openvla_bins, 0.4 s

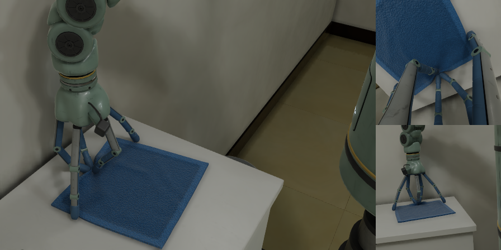R -185 85 840, -3 79 61, -92 -26 28, 1, tips 0 -7 186, 109 -36 187, 4 6 188, -4 6 188, -111 -36 186. Camera 1399, 3 -79 -62

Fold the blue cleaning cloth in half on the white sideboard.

140 113 109 128 129 129 33 128 128 128 125 129 129 127 128 128 129 128 128 130 129 129
